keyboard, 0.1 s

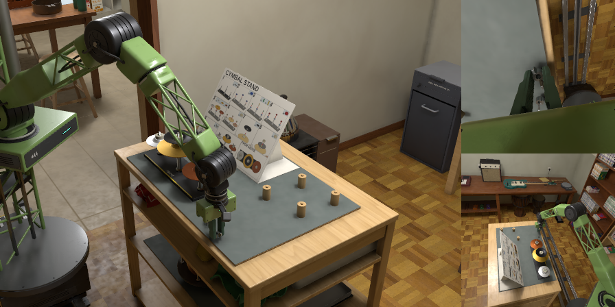R -37 1026 1275, 0 100 0, -81 0 -59, 18. Base. Camera 1805, 0 50 87, 100 0 0

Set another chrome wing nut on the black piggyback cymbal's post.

> a5 r15 w15 q5 x8
